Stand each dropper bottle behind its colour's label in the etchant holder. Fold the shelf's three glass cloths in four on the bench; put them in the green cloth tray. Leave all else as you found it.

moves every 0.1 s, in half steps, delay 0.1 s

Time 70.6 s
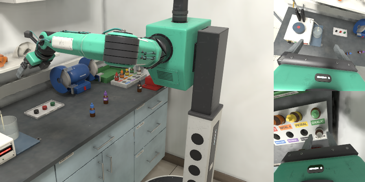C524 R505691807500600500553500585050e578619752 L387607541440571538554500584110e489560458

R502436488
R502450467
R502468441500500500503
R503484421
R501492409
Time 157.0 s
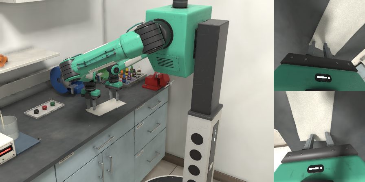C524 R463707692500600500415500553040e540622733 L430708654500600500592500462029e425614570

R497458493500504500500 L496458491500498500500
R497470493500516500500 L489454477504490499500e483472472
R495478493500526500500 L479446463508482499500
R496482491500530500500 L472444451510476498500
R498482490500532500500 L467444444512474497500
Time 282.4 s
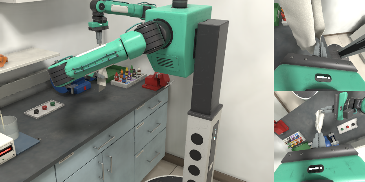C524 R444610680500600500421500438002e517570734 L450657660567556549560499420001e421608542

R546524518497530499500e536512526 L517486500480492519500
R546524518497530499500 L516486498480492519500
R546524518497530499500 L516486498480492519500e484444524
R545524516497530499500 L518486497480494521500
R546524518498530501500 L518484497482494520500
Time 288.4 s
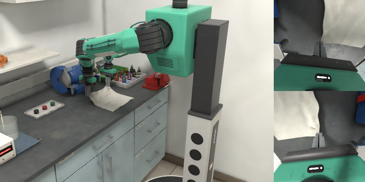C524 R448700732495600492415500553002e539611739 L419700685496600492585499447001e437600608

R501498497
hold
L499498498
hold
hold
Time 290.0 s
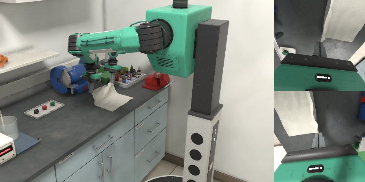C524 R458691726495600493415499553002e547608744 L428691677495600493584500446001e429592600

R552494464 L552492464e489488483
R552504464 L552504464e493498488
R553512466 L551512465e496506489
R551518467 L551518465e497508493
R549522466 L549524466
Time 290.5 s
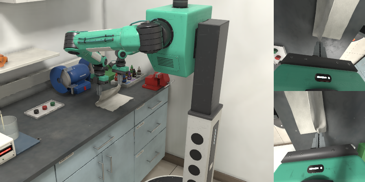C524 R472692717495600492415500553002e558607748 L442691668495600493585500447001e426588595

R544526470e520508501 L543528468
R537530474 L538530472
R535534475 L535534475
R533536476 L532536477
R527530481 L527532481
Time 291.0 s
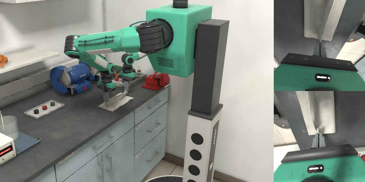C524 R483700710495600492415500553002e565610748 L453700661495600492585500447001e426592594

R523526482 L524526484
R520522486 L520522486
R518520486 L517522484
R513516489 L513516489
R510510492 L510510492
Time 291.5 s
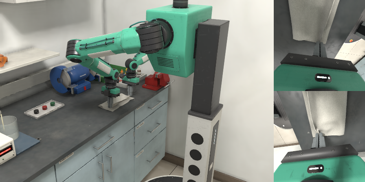C524 R489708706495600492415500553002e568614747 L459708657495600492585500447001e428598594

R506504493 L507504495
Le503498507
hold
L499498498
hold
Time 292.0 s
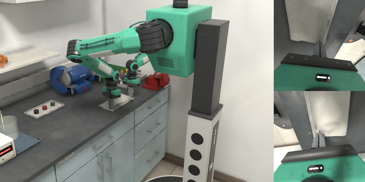C524 R490709706495600492415500553002e568614747 L460709657495600492584500446001e428598595

hold
L500500496
L498500494
hold
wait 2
R501498497500500500538 L501496497500500500538
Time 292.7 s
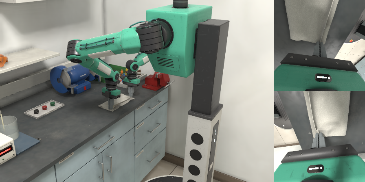C524 R490709706495600492415500553002e568614746 L460709656495600492584500446001e428598595

hold
hold
hold
hold
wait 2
R501494497 L500488496
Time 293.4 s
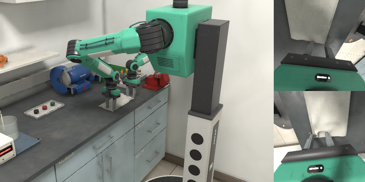C524 R490709706495600492415500553040e568614747 L460709656495600492584500446039e428598595

R502492499 L500478496
R502488499 L497468499
R502488499 L496464500500498500500
R500488500 L496474500500486500500
R500486500 L498486501503476501500
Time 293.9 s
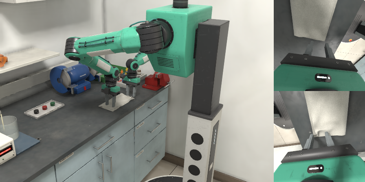C524 R490707706495600492415500553040e569613747 L459703656495600492585500447039e426594593

R502486499 L498492501503472501500
R501486497 L498494501502470499500e499500498
R501486497 L498494501502470499500
R500488500 L498492501503470501503
R501488502 L498494501503470501500
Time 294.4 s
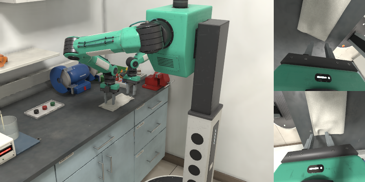C524 R490704706495600492415500553040e570612748 L458700657497600493596501471039e425594592

R501486502 L498494501503470501500
R501484502 L496494501503470501500
R500480504499500503500 L496494501502470499500
R500478506497500503500 L496494501502470499500
R501476508494500502500 L497494503503470501500
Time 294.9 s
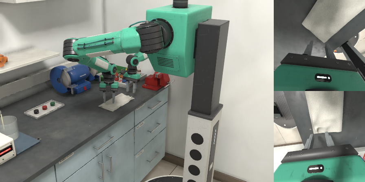C524 R490700708494599492415499553040e571610749 L457699658498600494600502500042e425596590

R500476511 L497492503503470501500e500500500
R500478511497500503500 L496492501503470501500e500500500
R500478511497500503500 L496494501503472501500e499502498
R500476511494500502500 L498494501502472499500
R498476512494500502500 L496492501502470499500
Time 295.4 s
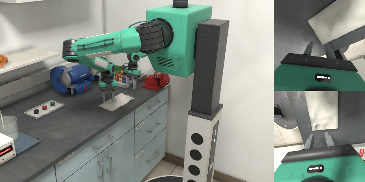C524 R490694711492599488415500553040e575607750 L456698660499600496596502529042e424596589

R500478511497500503500e507484506 L496494501503470501503
R499478509497500503500 L497494503503470501500
R499476509496500501500 L497494503502470499500
R500476511496500501500 L496494501502470499500
R500476511497500503500 L496494501503470501500
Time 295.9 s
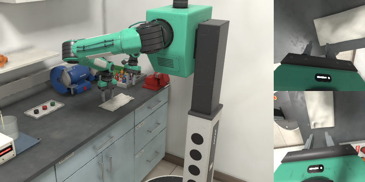C524 R490688715489598484415500553040e578603752 L455696661500600497583501556045e424597587

R500476511495500504500 L496494501503470501500e501500502
R500478511 L496494501503472501500
R500478511496500501500 L497494503503472501500
R497478510496500501500 L496494501502472499500
R498480507496500501500 L496496501500476500500
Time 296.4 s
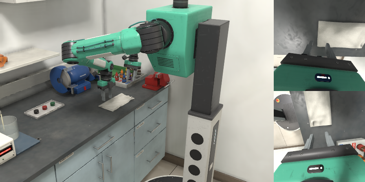C524 R489682718487597480415500553040e582600753 L454695662500600499564501577045e424598586

R500486504 L498496501501484502500
hold
L501498497500498500500
L500498496
R501498497
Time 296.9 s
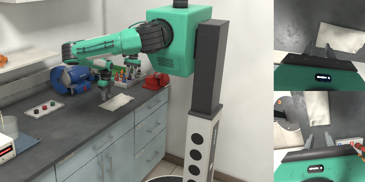C524 R489680720486597478415500553040e583598753 L453694663500600499553501585045e424599585

hold
hold
L500508500502500499500
L501520502
L503530503502500499500
L504536505504500499500
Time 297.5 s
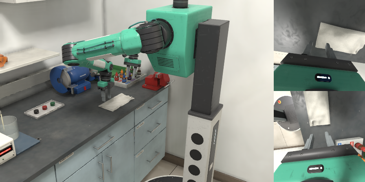C524 R489680720486597478415500553040e583598753 L453697663500600500553500585045e424600585

L502538506e513524510
L504538505502500499500e514520514
L503532503502500499500
L501524502
L502520499
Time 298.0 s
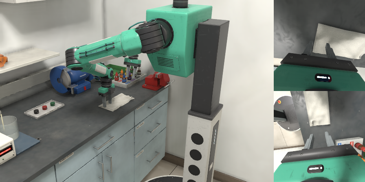C524 R489679720486597478415500553040e583598753 L454707665501600501553498585045e428606588

L501518497
L501512497
L501508497
hold
hold
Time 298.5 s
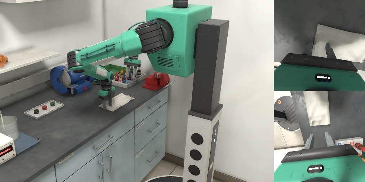C524 R489680720486597478415500553040e583598753 L454712665501600502553498585045e429609588

hold
L502500499502500499495
L503500501502500499490
L503500503
L503500503500500500493
L505500502
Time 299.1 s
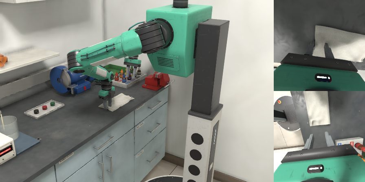C524 R489680720486597478415500553040e583598753 L454712666502600503553497585035e429610588

L505500502502500499495
L503500503
L503500501502500499495
L503500503
L503502503502500499494
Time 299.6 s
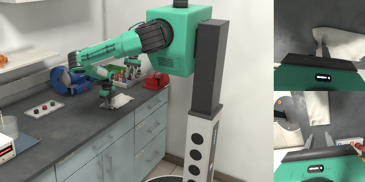C524 R489680720486597478415500553040e583598753 L455712667502600504553495584019e430610589

R501498497 L505502502504500499500
L504502500
L503502501502500499500
hold
hold
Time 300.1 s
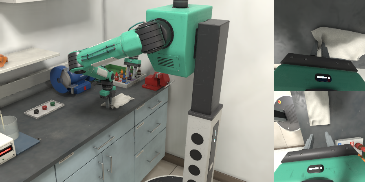C524 R489679720486597478415500553040e583598753 L456712669503600506553493584014e430611589

hold
L497500493500500500493
L496498489500500500493
L496500491500500500493
L498500494500500500495
L500500496500500500495
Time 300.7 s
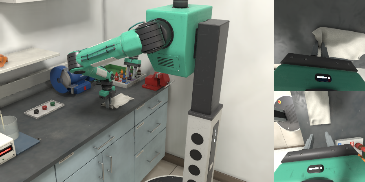C524 R489680720486597478415500553040e583598753 L455712668504600506553493584010e429610588

L501500497500500500495
hold
hold
L503492501
L505486507496500501500
L509478512495500504500e504484526
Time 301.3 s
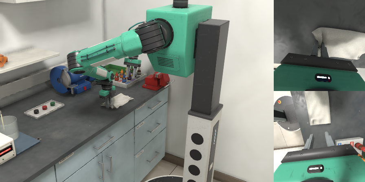C524 R489680720486597478415500553040e583598753 L455711668504600505553494584010e429610587

L511472513495500504500
L511468513495500504500
L512468515494500502500
L513470516496500501500
L514468520
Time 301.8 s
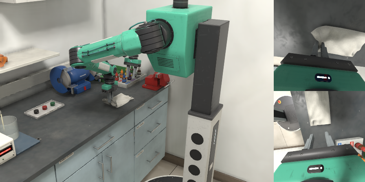C524 R489679720486597478415500553040e583598753 L458703673501600500554500584010e430606594

L516466519498500501500
L517468521
L519472525
L519476527e514488529
L520482529
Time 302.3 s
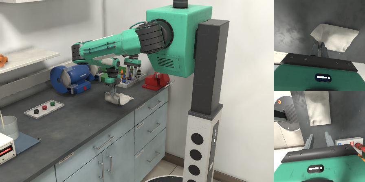C524 R489680720486597478415500553040e583599753 L463695680500600499554501584010e432603600

L523484530
L518488523
L512492515
L507496506
hold
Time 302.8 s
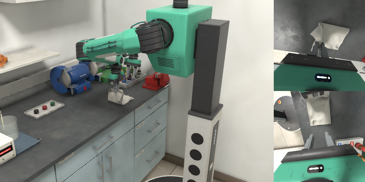C524 R489680720486597478415500553040e583599753 L467693686500600499554501584010e436602607

hold
L501498497
L502498499
R505492502 L507500506
R507486508 L511502513
R510482515 L517506521
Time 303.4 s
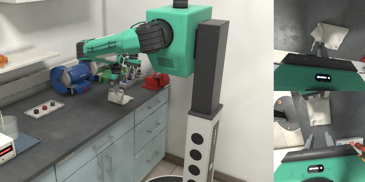C524 R489679720486597478415500553040e583598753 L468693687500600499554501584010e437602608

R514478518502500499500 L519508527
R516476517 L522512528
R514474518502500499500 L521514526503500501500e531510531
R512474519 L519518525
R514476518502500499500 L516520524
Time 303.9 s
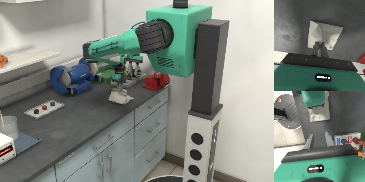C524 R493674726487597479415500553040e588595754 L473696695500600499554501584010e444605615

R516478517504500499500 L517524521
R516476519 L517524521
R514476520502500499500 L513522516
R514476518 L511520513
R514474518501500497500 L509520512
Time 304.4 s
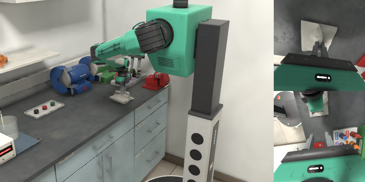C524 R497667732487597481415499553040e593591754 L477703702500600499553501584010e453610620

R513476516 L508520510
R510482513502500499500 L505516507
R508486510 L503510503
L502504499
hold
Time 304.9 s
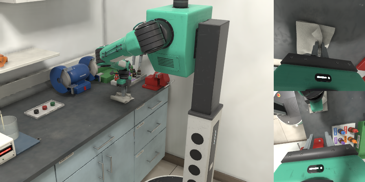C524 R500662737488598482415500553040e597588754 L479708705500600500554500584010e458614623

hold
R501498497
L501498497500500500510
L504496500500500500508
L506496504500500500509
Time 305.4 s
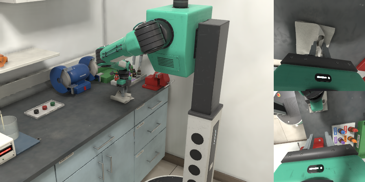C524 R500662737488598482415500553040e597588754 L479709705500600500554501584019e459614623

L507498506
L507498508500500500522
L507496508
L507496508500500500534
L507498508
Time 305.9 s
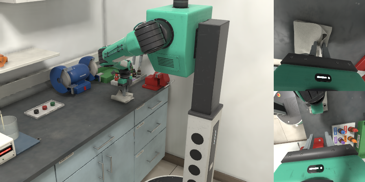C524 R500662737488598482415500553040e597588754 L480709707500600499554501584028e462614625

L507498508
hold
L502498499
hold
hold
L501488497
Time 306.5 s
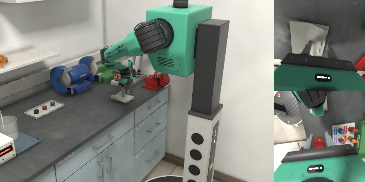C524 R500662737488598482415500553040e597588754 L481709709500600499554501584052e464614627

L500476496e490484502
L500468494e484478502
L497462493e481480497
L488454485503500501500e468474489
L478446477503500503497
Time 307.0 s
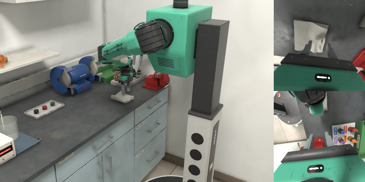C524 R500662737488598482415500553040e597588754 L481702709500600499554501584052e460610626

L464442465502500506500
L456440455503500507500
L453438452505500507500
L453438452505500507497e441448459
L453438452503500507500e446446457
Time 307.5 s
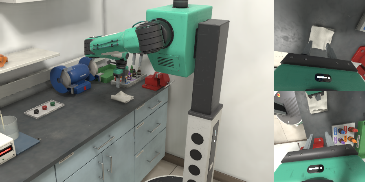C524 R500662737488598482415500553040e597588754 L471686699494600504554500584049e443599616

L454440454503500507500
L464452463502500506500
L476468473501500504500
L489482487
hold
